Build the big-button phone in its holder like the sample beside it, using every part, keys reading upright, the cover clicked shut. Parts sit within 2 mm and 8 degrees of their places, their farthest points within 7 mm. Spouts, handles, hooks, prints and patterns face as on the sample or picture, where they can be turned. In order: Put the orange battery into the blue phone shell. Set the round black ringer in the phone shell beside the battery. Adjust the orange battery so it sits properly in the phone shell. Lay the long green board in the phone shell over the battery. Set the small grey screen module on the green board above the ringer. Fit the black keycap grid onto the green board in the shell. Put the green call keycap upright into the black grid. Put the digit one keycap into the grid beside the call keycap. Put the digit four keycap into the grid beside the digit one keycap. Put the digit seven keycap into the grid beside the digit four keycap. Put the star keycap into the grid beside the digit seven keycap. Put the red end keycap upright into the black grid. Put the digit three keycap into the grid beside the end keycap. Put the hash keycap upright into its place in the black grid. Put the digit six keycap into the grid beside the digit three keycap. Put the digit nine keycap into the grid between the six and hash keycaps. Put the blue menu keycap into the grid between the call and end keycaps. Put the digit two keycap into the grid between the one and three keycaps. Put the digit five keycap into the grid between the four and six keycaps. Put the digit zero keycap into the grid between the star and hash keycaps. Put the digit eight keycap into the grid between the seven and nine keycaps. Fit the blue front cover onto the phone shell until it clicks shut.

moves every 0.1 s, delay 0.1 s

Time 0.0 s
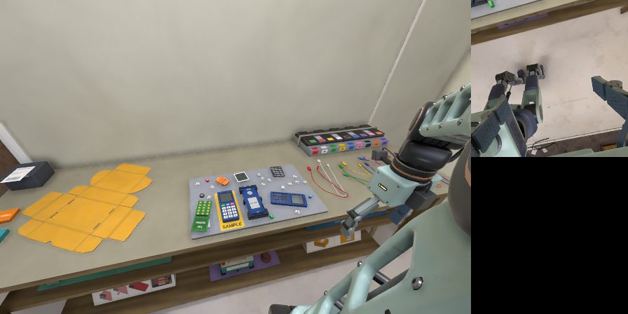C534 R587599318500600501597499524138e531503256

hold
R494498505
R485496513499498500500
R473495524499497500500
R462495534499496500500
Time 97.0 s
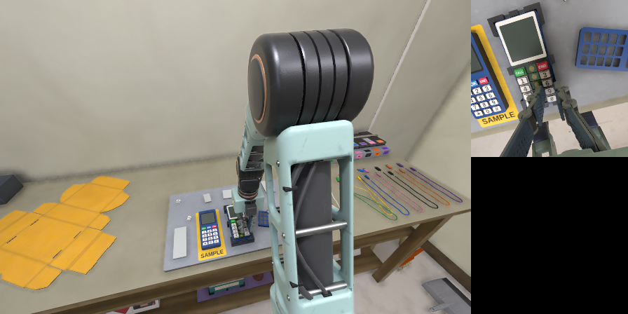C534 R512647354500600501598500520020e517510298

R500499500
R500495500
R501490501500501500500
R508488503500509500500
R517490506500520500504
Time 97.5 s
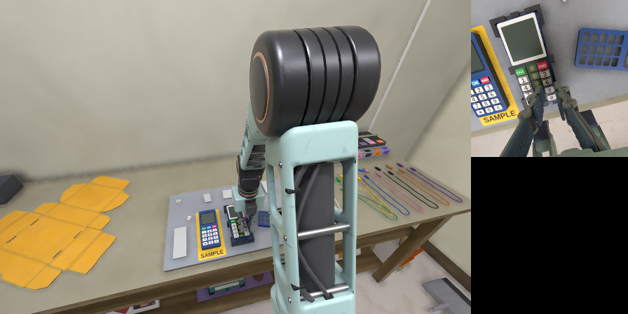C534 R512645354500600501598500520020e517509296

R528493509500532500500
R537495511500543500500
R541497513500548500500
R542498514500549500500
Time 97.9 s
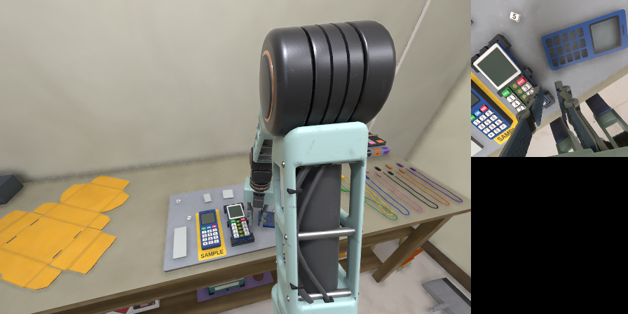C534 R524641357500600501597500474024e519509296

R543500513500548500500
R544502513500549499500
R543505514500550499500e497511523
R542508513500549499500
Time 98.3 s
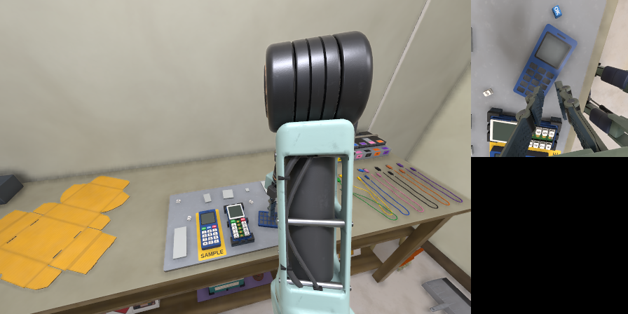C534 R540641362500600501561501421024e521511303

R542510513501549499500
R543511513501549499500
R541511513501548500500
R539511512501545500500
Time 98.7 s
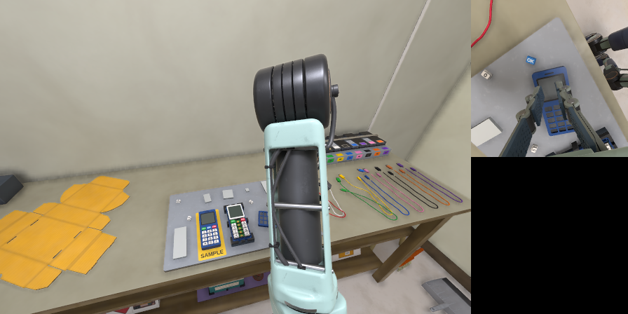C534 R561645368500600501482501402024e521518315

R529509509500533499500
R516506505500519499500
R507502502501509499500
hold
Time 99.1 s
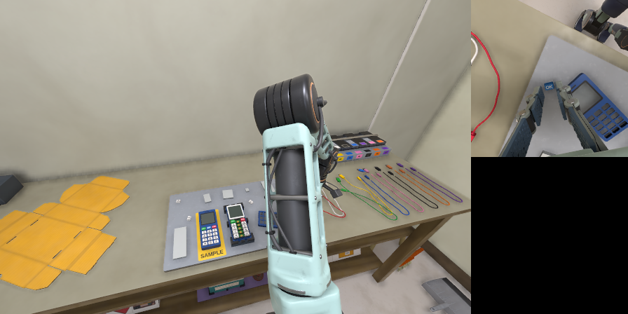C534 R573648372500600500438500421024e523526324

hold
hold
hold
hold
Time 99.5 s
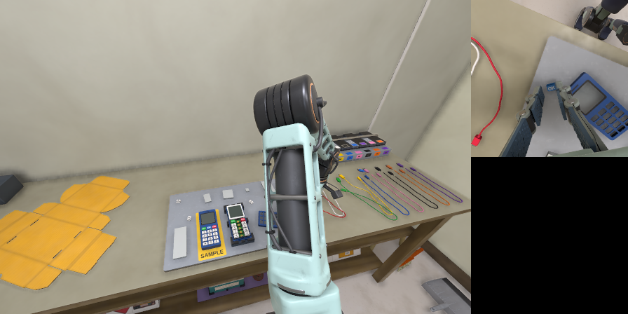C534 R575649372501600501434501425024e523526324

R499501499
R499503498500500501500
R499505498
R500507498
R500507500
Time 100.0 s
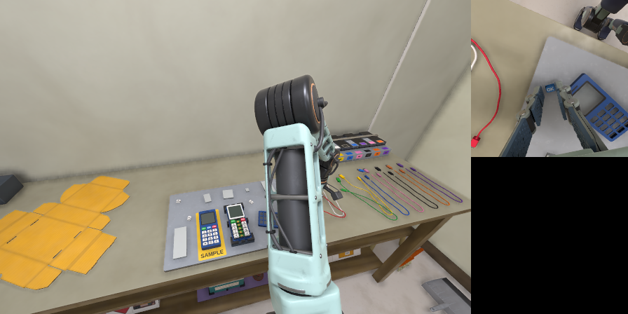C534 R574650372500600501434501425024e524526324

R500507500
hold
R500501500500500500487
R500500500
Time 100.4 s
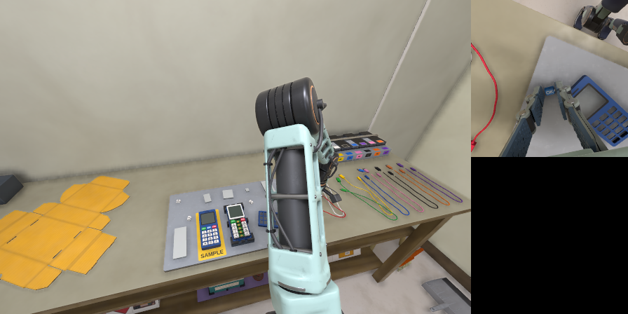C534 R574652371500600501434501425024e524527326

hold
hold
R500499500
R498491500499497500500
